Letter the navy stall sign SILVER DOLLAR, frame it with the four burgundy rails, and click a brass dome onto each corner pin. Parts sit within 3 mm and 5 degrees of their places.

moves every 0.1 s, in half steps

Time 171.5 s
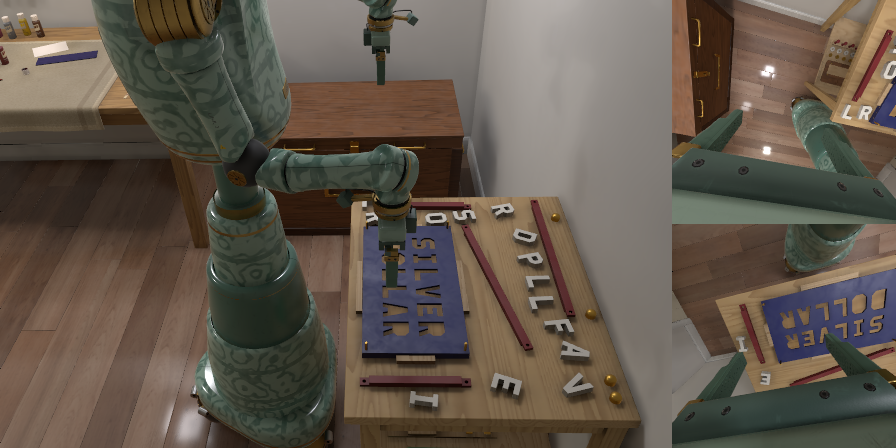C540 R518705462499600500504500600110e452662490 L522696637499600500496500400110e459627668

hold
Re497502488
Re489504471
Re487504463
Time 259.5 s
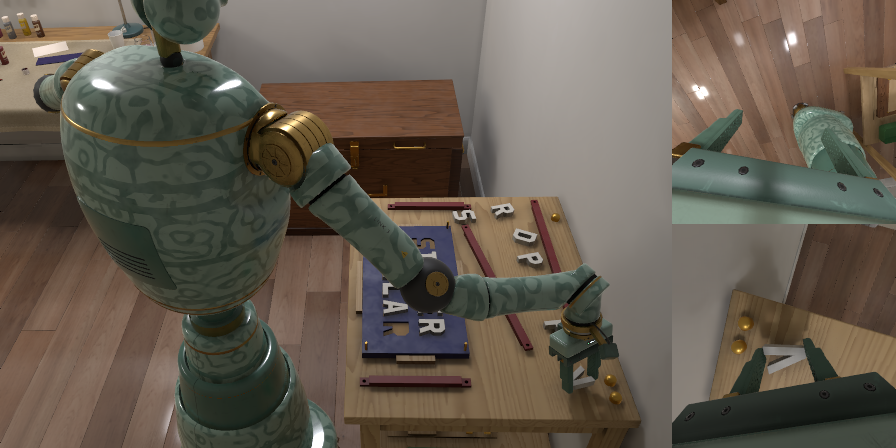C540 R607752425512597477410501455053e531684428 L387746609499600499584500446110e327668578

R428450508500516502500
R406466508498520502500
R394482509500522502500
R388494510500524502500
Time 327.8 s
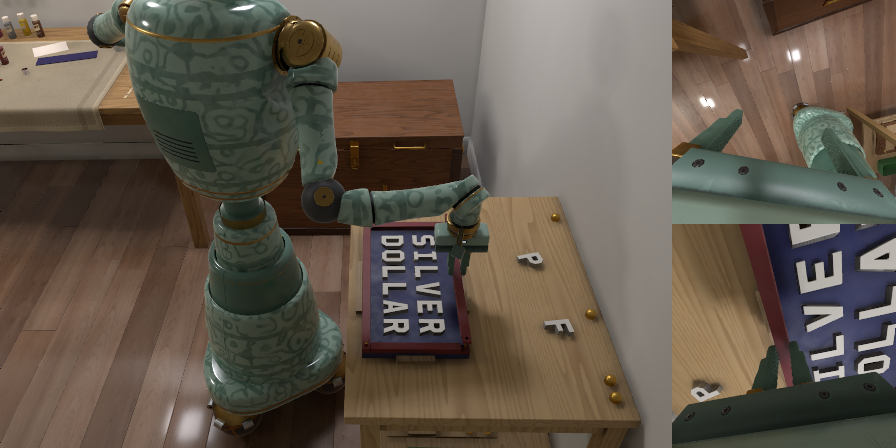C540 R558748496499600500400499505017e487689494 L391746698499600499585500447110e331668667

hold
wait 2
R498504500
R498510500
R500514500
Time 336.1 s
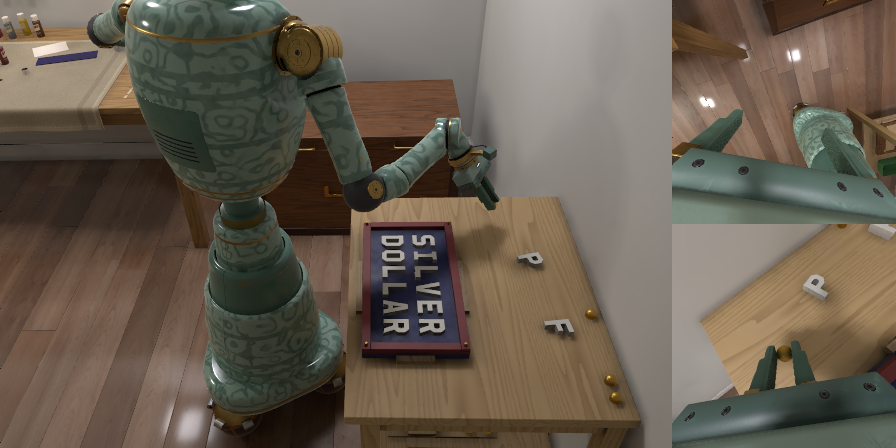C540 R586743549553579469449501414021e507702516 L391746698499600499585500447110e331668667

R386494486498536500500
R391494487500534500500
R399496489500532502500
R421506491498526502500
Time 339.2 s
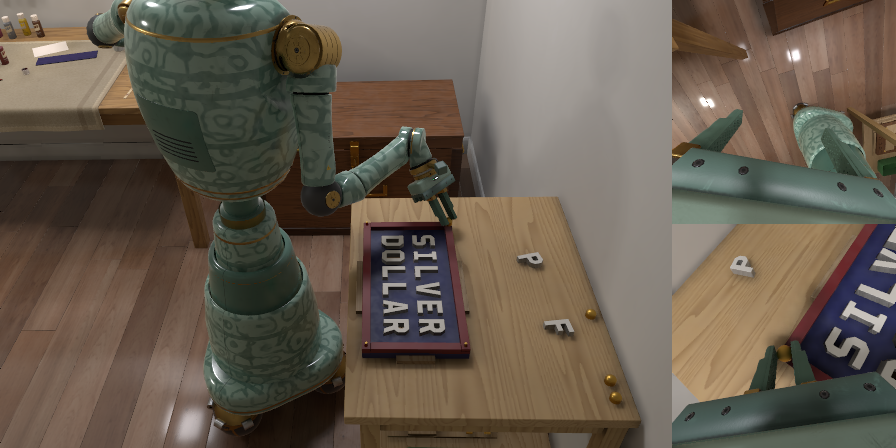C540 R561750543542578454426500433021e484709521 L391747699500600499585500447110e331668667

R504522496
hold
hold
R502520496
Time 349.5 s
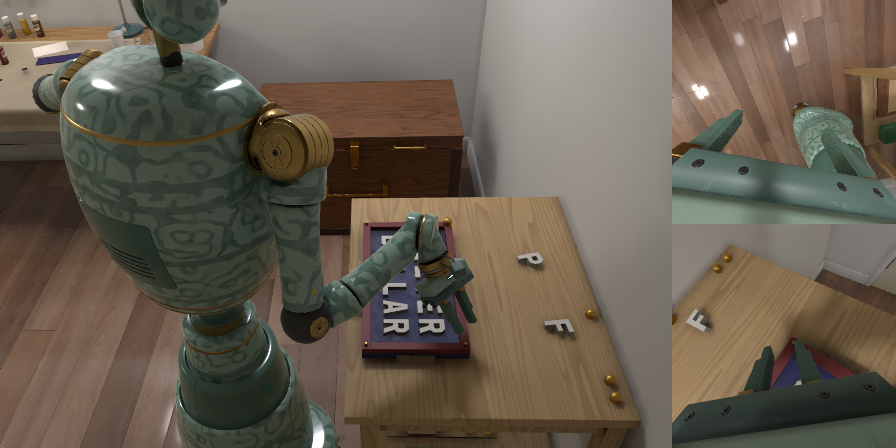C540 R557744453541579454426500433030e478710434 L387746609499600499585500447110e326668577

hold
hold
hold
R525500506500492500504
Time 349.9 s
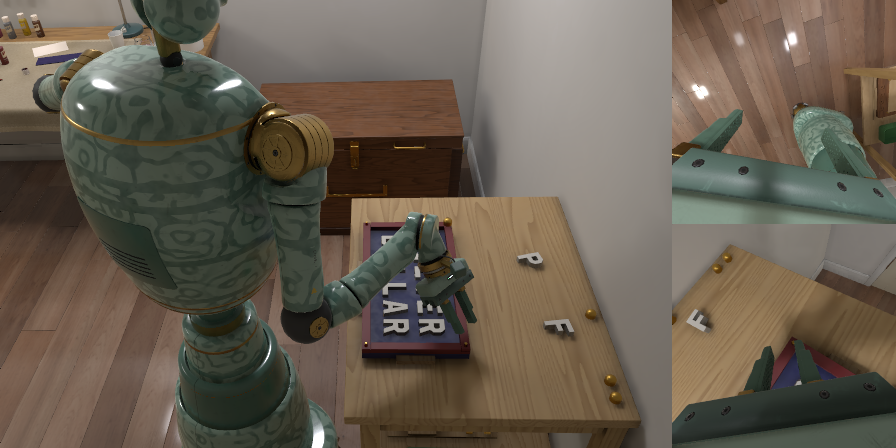C540 R557744453541579454426500433030e478710434 L387746609499600499585500447110e326668577

R551502512500484500500
R574504518500478500500
R588504522500472500500
R599504526500470500500
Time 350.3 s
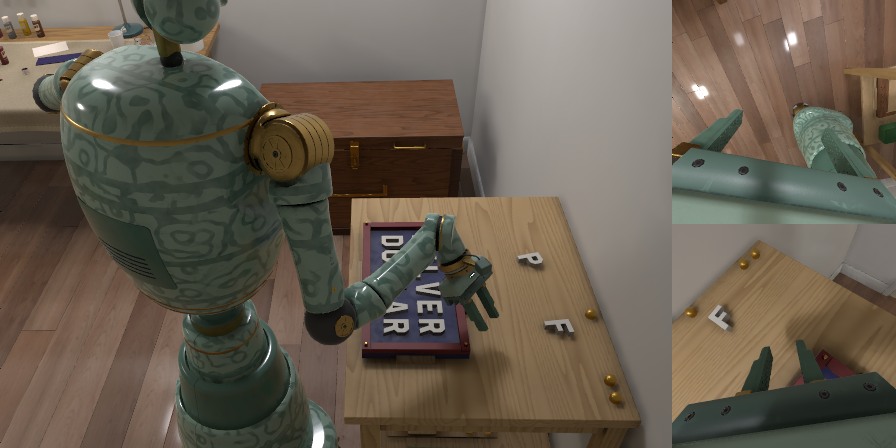C540 R572745457547579461437499422034e492707431 L387746609499600499585500447110e326668577

R603504527502468500500
R603504527502466500500
R603504527502466500500
R603504527502468500500
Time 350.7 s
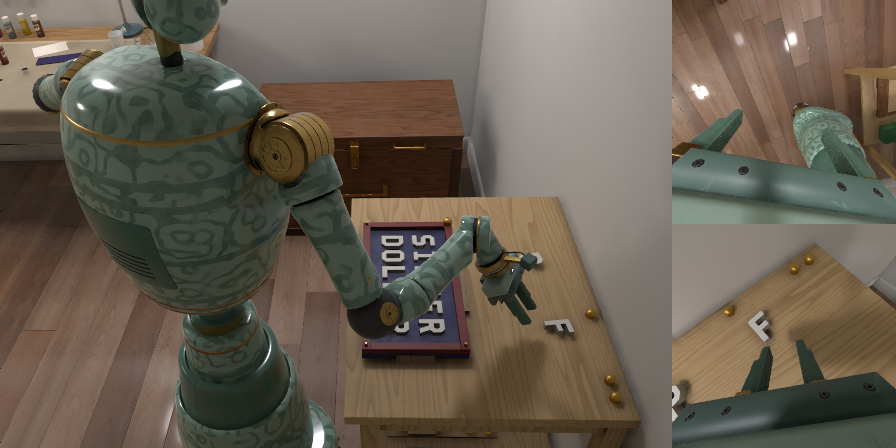C540 R594746462555579473457499410034e511699428 L387746609499600499585500447110e326668577

R603504527502466498500
R603504529502466498500
R601504527502468500500
R595502526502470500500
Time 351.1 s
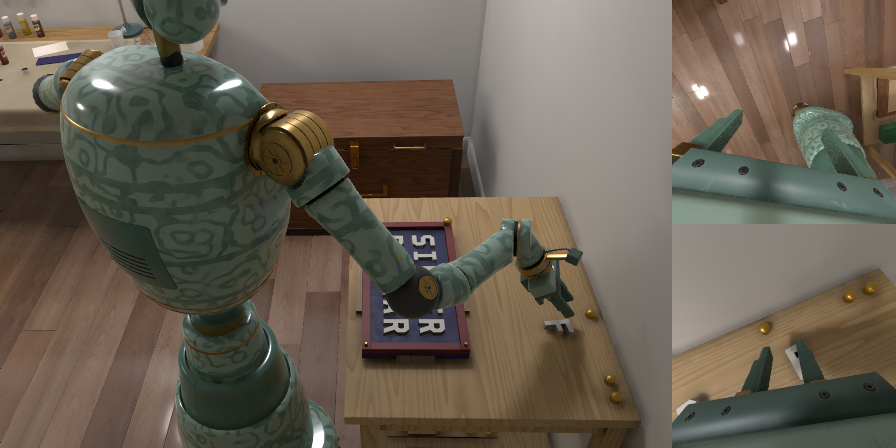C540 R616748468560579487479500402034e527690432 L387746609499600499585500447110e326668577

R584504523500472500500
R562510517500478498500
R537516511502486498500
R516516505
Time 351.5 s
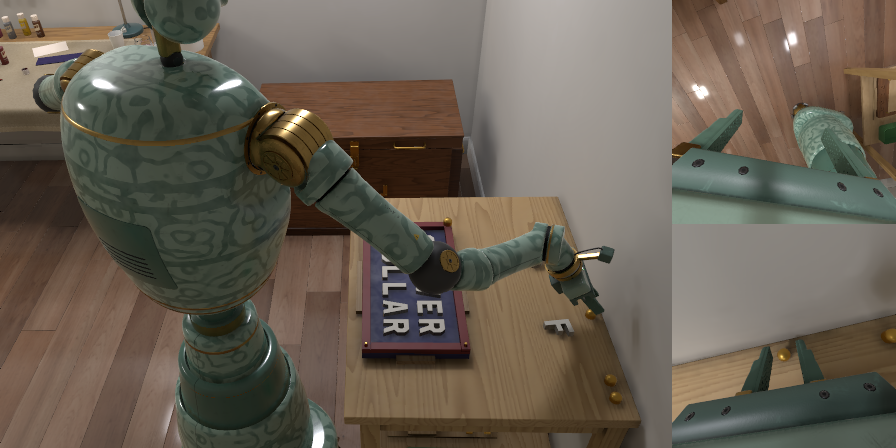C540 R630750471562579496495500400034e535686440 L387746609499600499585500447110e326668577

R504512502
R500506502
R498504500
hold
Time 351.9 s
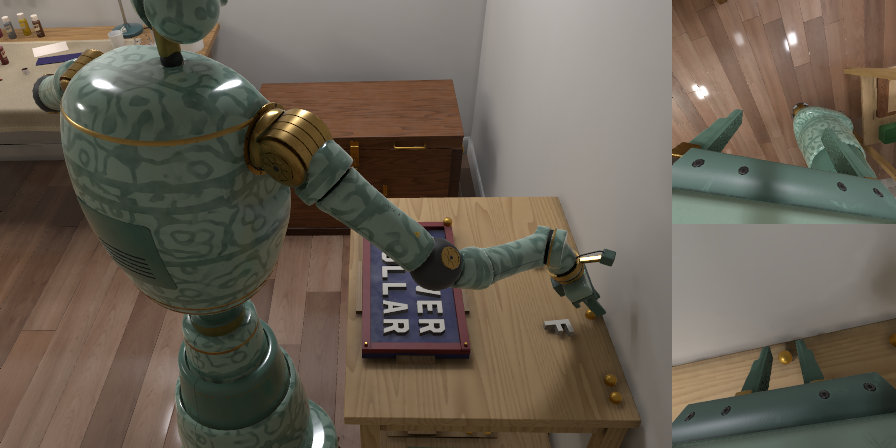C540 R631751472562579497495500400034e536686442 L387746609499600499585500447110e326668577

R500500500
hold
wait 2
R498508504
R497516508
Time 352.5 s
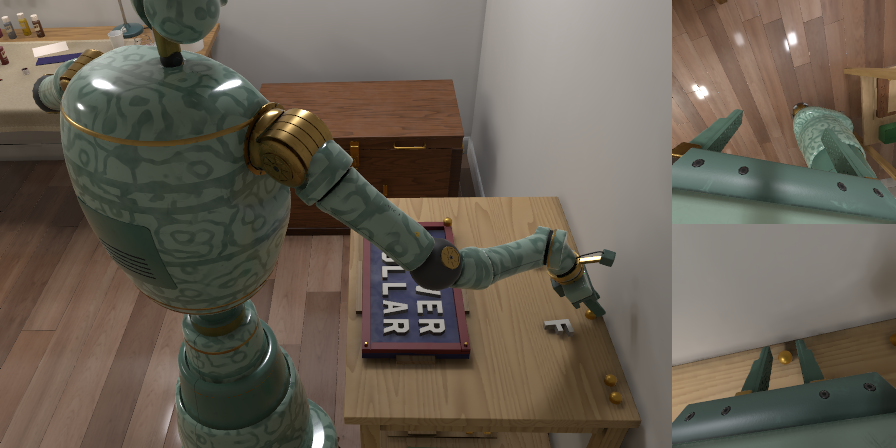C540 R631752472562579497495500400034e536686443 L387746609499600499585500447110e326668577

R497520506
R498520502
R500520500
R500520500
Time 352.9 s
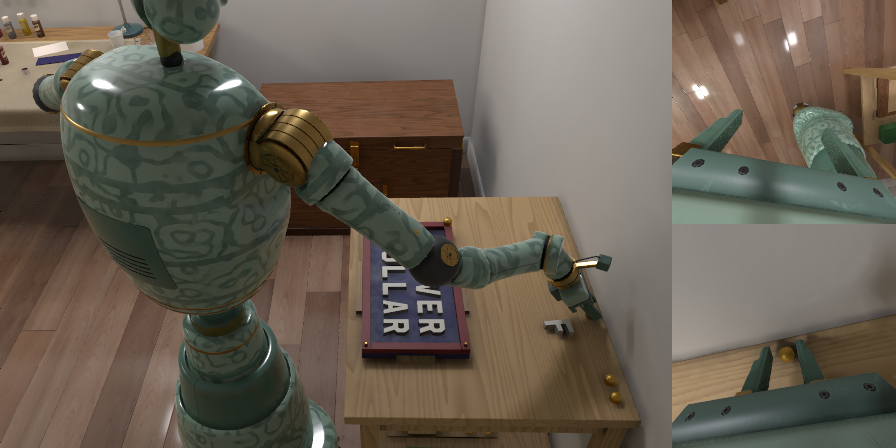C540 R631757473562579497495500400034e536687446 L387746609499600499585500447110e326668577

hold
hold
hold
R500500498500498500466
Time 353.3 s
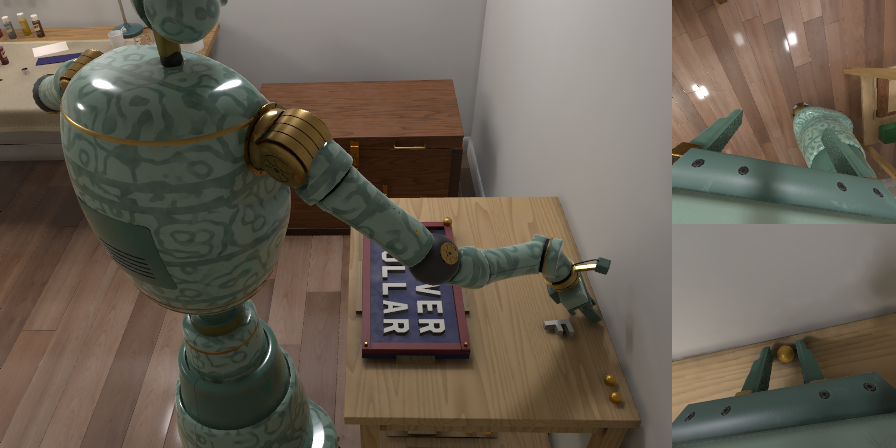C540 R631758473562579497495500400034e536688447 L387746609499600499585500447110e326668577

hold
hold
hold
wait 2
R498476500
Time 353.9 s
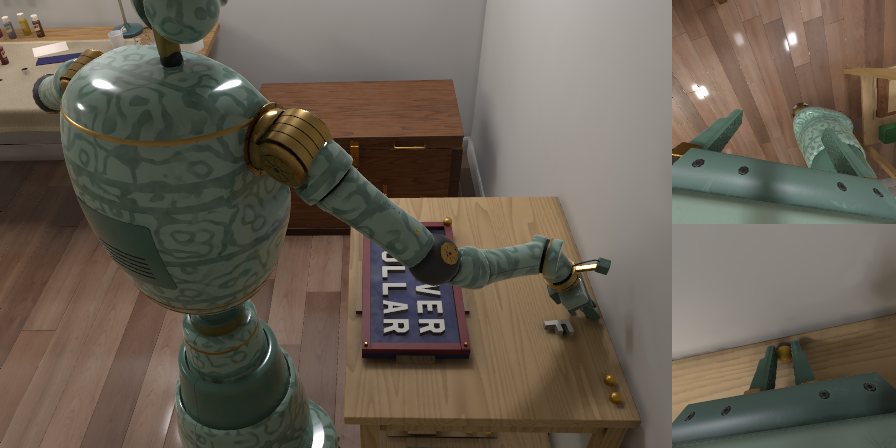C540 R630758473562579498496500400021e536687447 L387746609499600499585500447110e326668577

R490452505
R466444519500494502500e484500451
R437452536500488502500
R418470545500486500500
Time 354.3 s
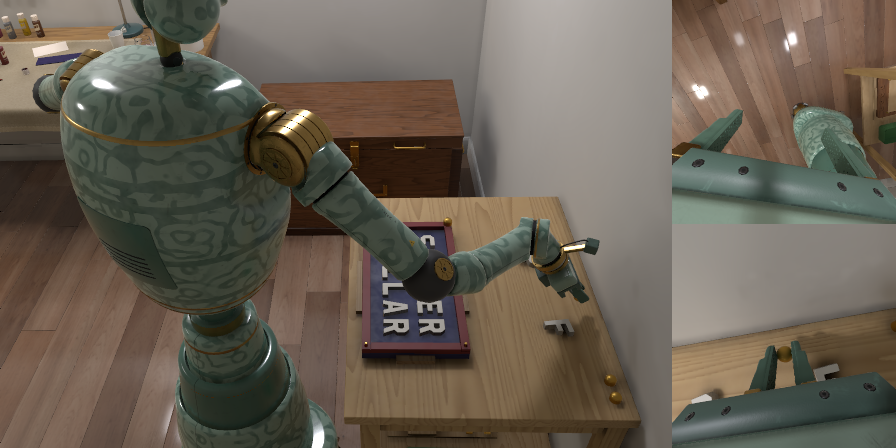C540 R621747478561579501502500400021e532687437 L387746609499600499585500447110e326668577

R410484550500484500500
R406494554500482500500
R404496554500482500500e464520479
R402496555500482502500e463524485
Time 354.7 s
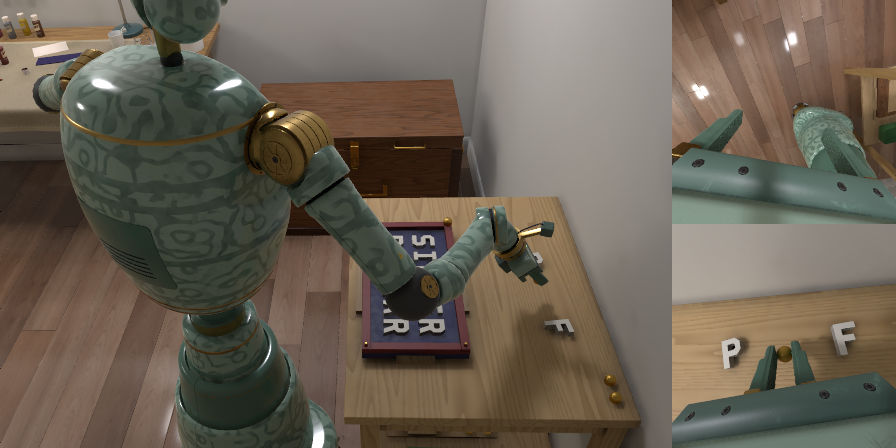C540 R602746490561579509514500401021e525690429 L387746609499600499585500447110e326668577

R404496554500482502500
R404498554500482500500
R404498554500482500500
R402498555500482502500e466524505
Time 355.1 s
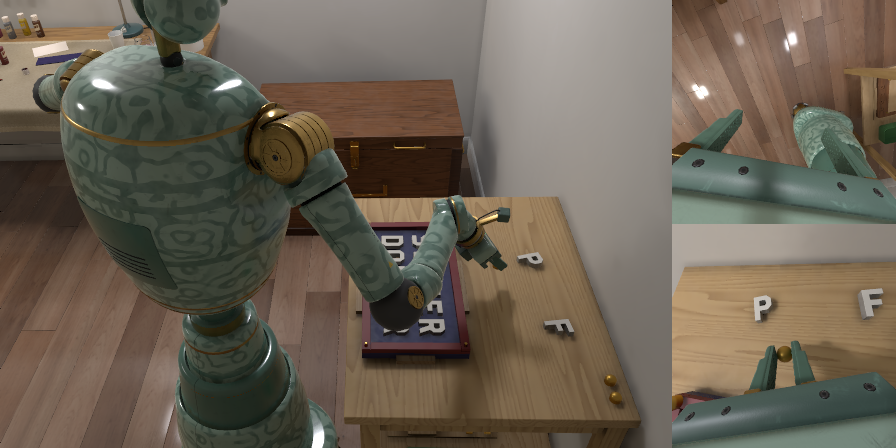C540 R581745502560579516527499404021e518695428 L387746609499600499585500447110e326668577

R404496554500482502500e465528509
R406496554500482500500
R404496554500482500500
R404494554502482500500
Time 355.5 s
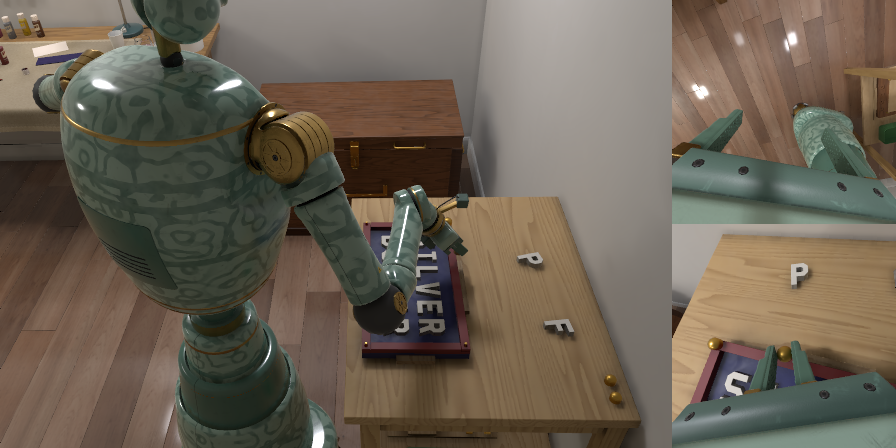C540 R561744514557579524539500408021e511700431 L387746609499600499585500447110e326668577

R406496552502484500500
R404496552500482500500e460528528
R406494554500482500500
R406494554500482500500
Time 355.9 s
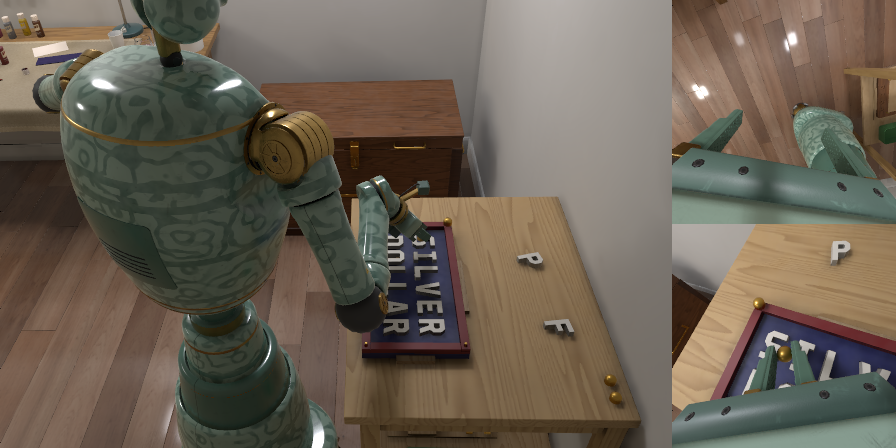C540 R540743526553579531551499414021e503706436 L387746609499600499585500447110e326668577

R404496552500482502500
R404496552500484502500
R406496552502484500500
R410496550502484500500
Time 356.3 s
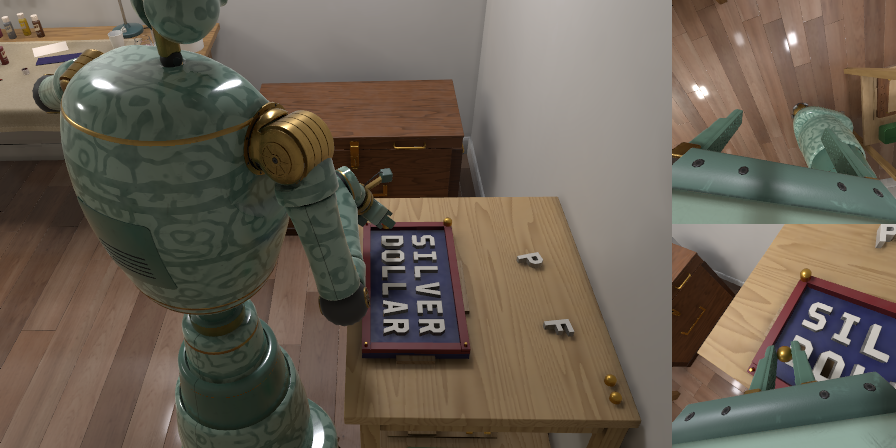C540 R523742536550579537560500420021e496711445 L387746609499600499585500447110e326668577

R418498545500484500500
R437506534500488500500
R458514522500492502500
R479516510
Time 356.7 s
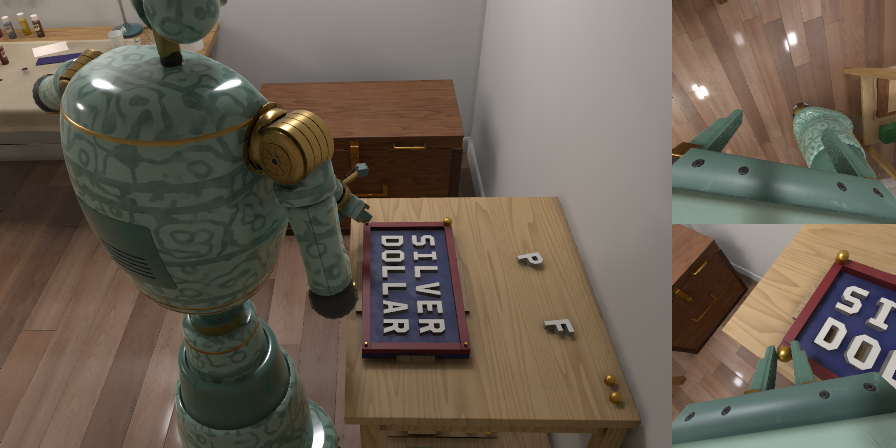C540 R508744544546579541567500426021e490713451 L387746609499600499585500447110e326668577

R494514503500498500500
R500512500
R500508500
hold
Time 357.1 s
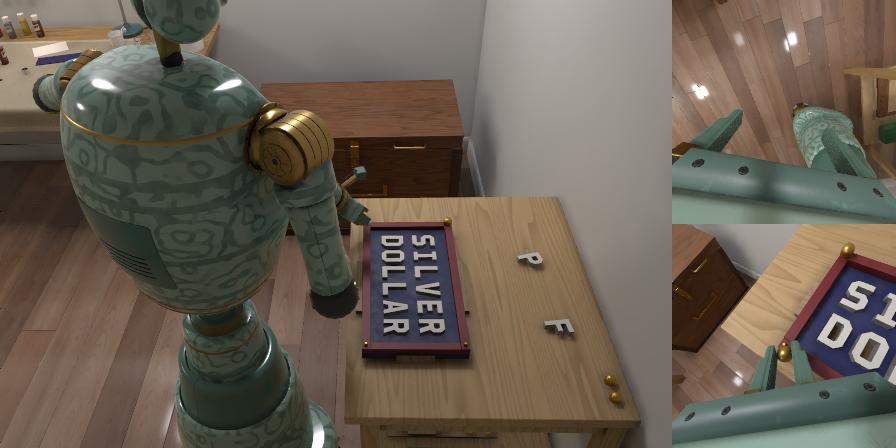C540 R508746545546579541567500426021e491713451 L387746609499600499585500447110e326668577

hold
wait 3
R509502507
R517504515
R517504515
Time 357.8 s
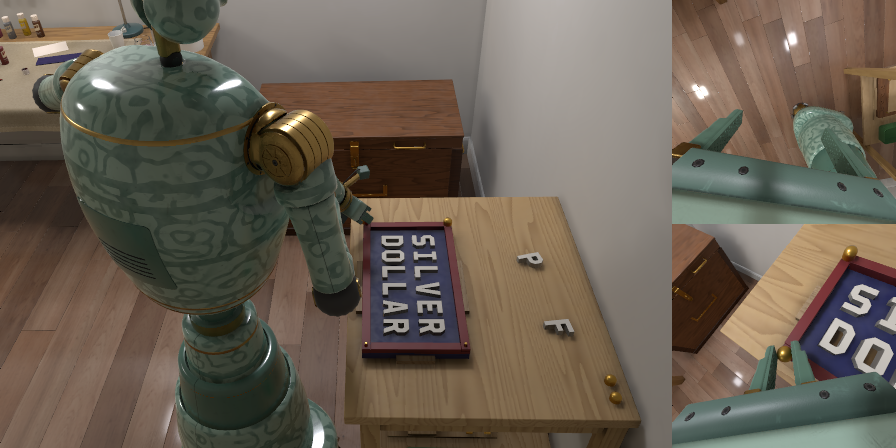C540 R509747546546579541567500426021e492713452 L387746609499600499585500447110e326668577

R511504509
R505504506
R500506502
R500506500
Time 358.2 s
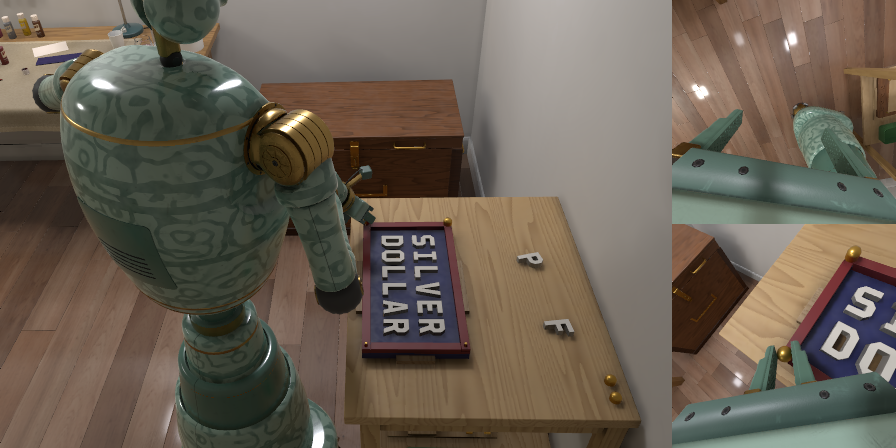C540 R511748548546579541567500426021e493713454 L387746609499600499585500447110e326668577

R500508498
R500510498
R500512498
R500506500
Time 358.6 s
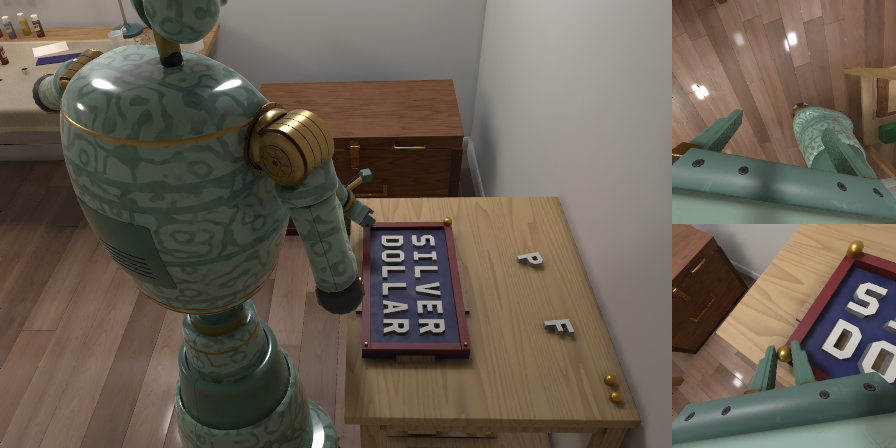C540 R511750548546579541567500426021e494713453 L387746609499600499585500447110e326668577

hold
hold
R502508500
R502514502
R504518502
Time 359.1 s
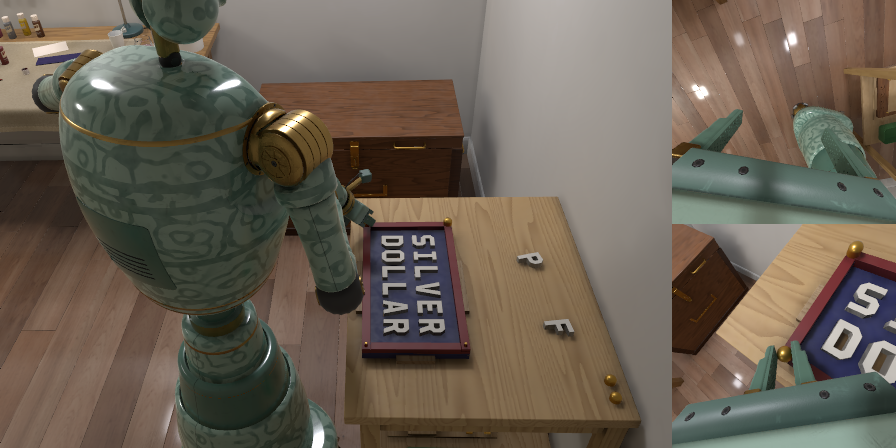C540 R511750548546578542567500426021e494712453 L386746609500600499585500447110e326668577

R504522504
R504522504
hold
hold
hold
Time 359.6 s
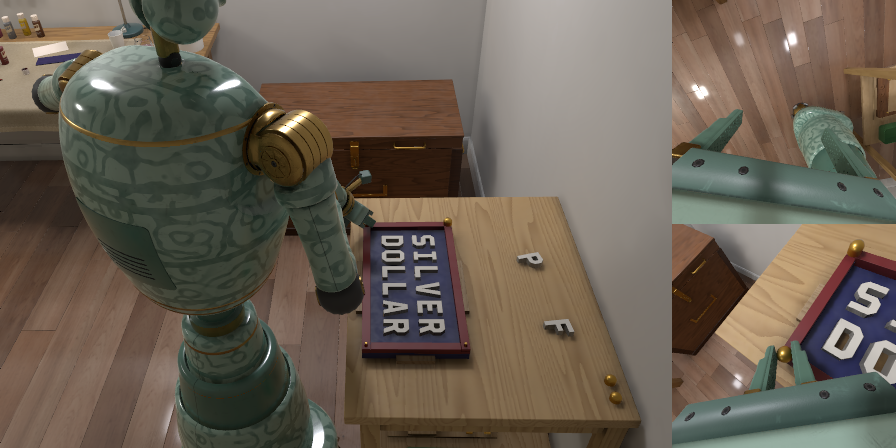C540 R511751548547578542567500426021e494712453 L386746609499600499585500447110e326668577

R502510500
R500504500e492502499
R500500498
R498496498
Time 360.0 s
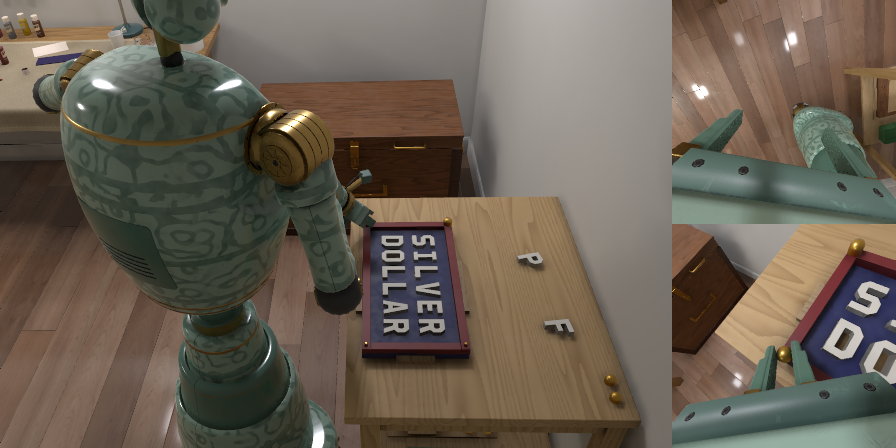C540 R511751548546579541567500426021e493713453 L387746609499600499585500447110e326668577

hold
hold
R500496498500500500510
R500496498500500500509
hold
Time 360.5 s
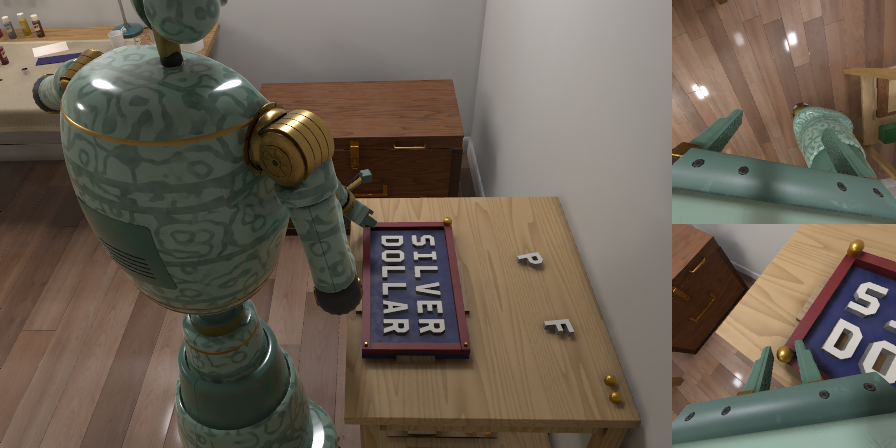C540 R511750548546579542567500426030e493713453 L387746609499600499585500447110e326668577

hold
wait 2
R504476496500502500500
R515456485500504500500
R541462460500512500500
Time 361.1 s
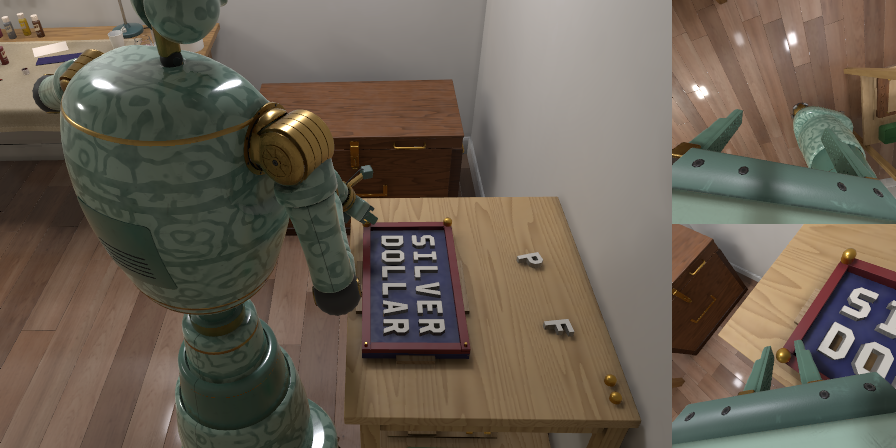C540 R512746546546579541566500425030e492713452 L387746609499600499585500447110e326668577

R569482436500518500500
R582494423500522500500
R583500419500524500500
R583500419500526500500
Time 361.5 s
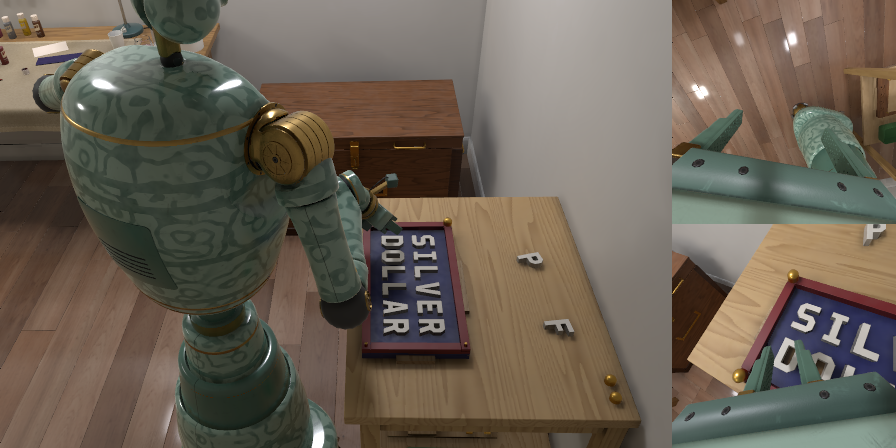C540 R528744530552579533554500416030e497709440 L387746609499600499585500447110e326668577

R583500419500524500500e517478446
R585500418500524500500e516476448
R583500419500524500500
R583500419498524498500
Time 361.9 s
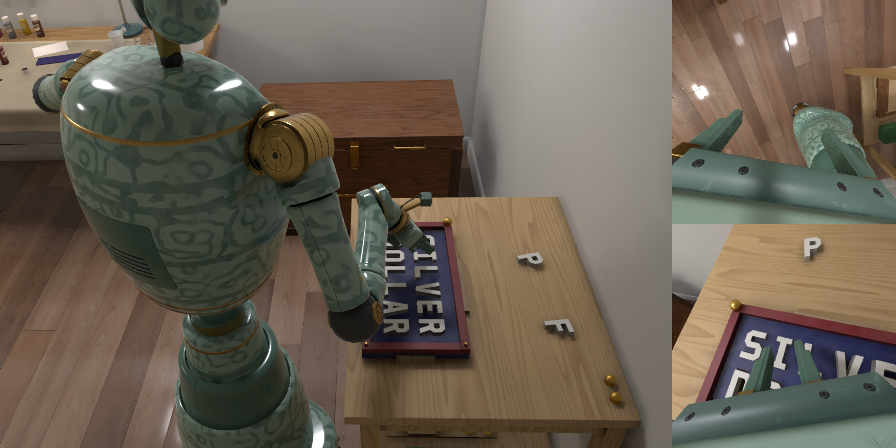C540 R546743513557579524538501408030e501704428 L387746609499600499585500447110e326668577

R583500419498524498500
R583500419500524500500
R581500419500526500500e513472467
R581500419498526500500e510476473
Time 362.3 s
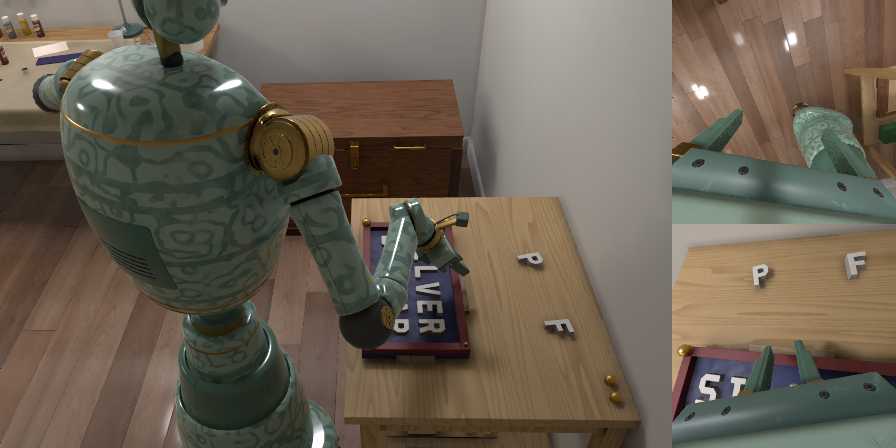C540 R564744495560579513521501402030e505697420 L387746609499600499585500447110e326668577

R581500417498524500500e514476477
R583498419500524498500e516476479
R583498417500524498500e519478482
R581500419498524500500e519480488
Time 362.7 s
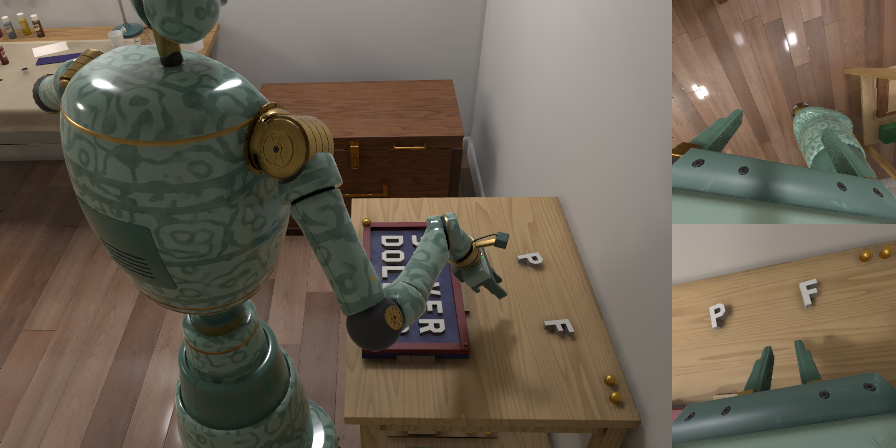C540 R579743479562579504505500400030e509691415 L387746609499600499585500447110e326668577

R581500419498524500500e522482494
R581498419500524500500e524482498
R581498417500524498500
R581498419500524498500
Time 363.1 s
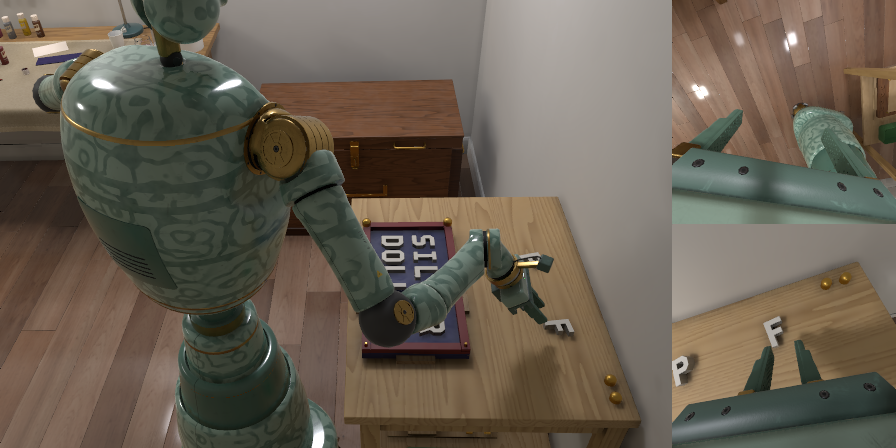C540 R599744459561579491485500401030e514687414 L387746609499600499585500447110e326668577

R581500419500524500500
R581500419500524500500
R579500421498524500500e540488525
R574510425498522500500e541492535
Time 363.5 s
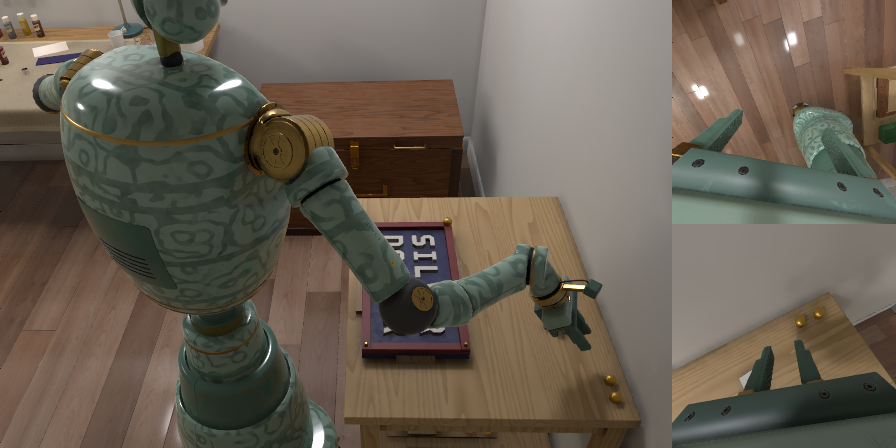C540 R616744441558579480468500405030e523683417 L387746609499600499585500447110e326668577

R566520432500520498500
R546528454500514498500
R524532476498508500500
R509526491
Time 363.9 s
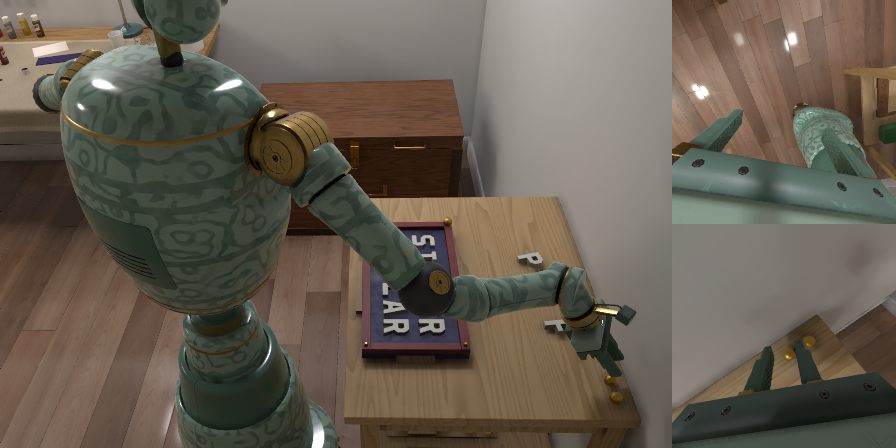C540 R627749430556579474458500409030e530683425 L387746609499600499585500447110e326668577

R502516498
R498508500
R498504500
hold
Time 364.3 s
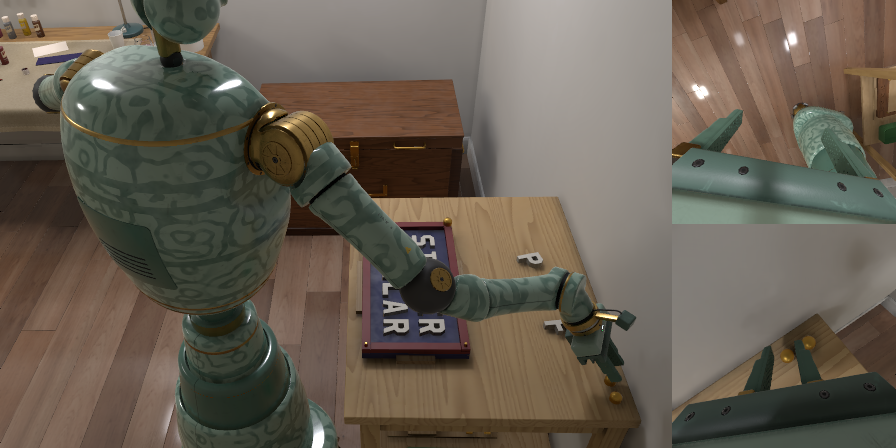C540 R627752430556579474457500410030e531683427 L387746609499600499585500447110e326668577

hold
hold
R498514500
R498528500
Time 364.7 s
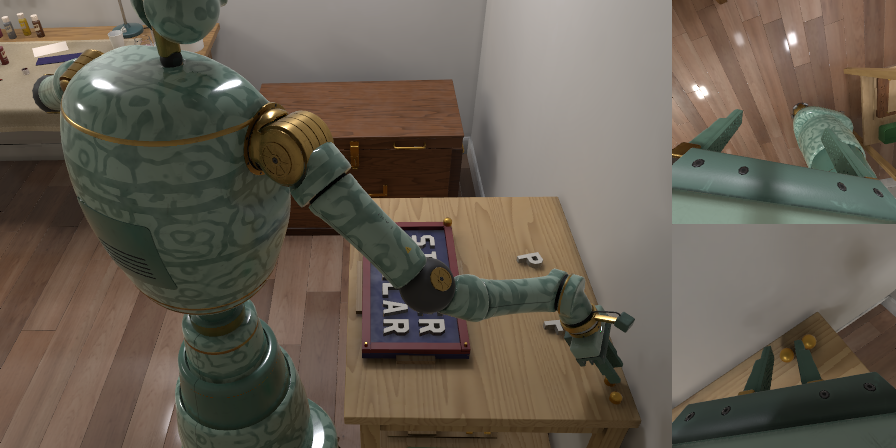C540 R627754430556579474457500409030e531684428 L387746609499600499585500447110e326668577

R500532500
R500526500
R498516500
hold
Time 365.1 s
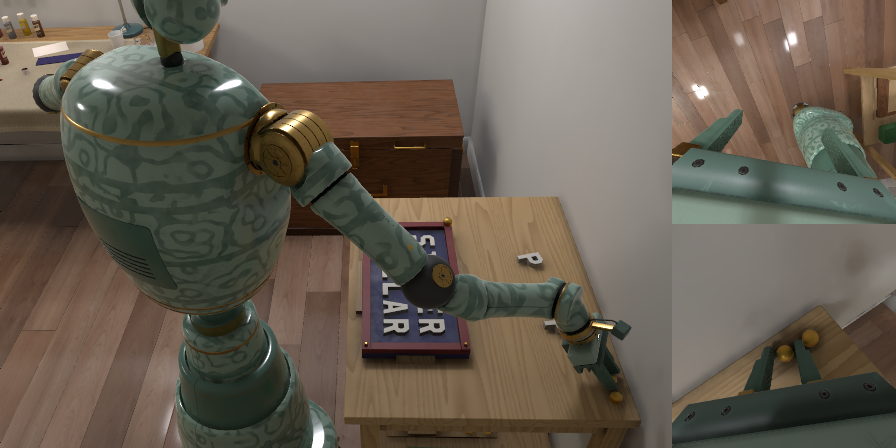C540 R627759430556579474457500409030e531685431 L387746609499600499585500447110e326668577

hold
R500500500500500500470
hold
hold
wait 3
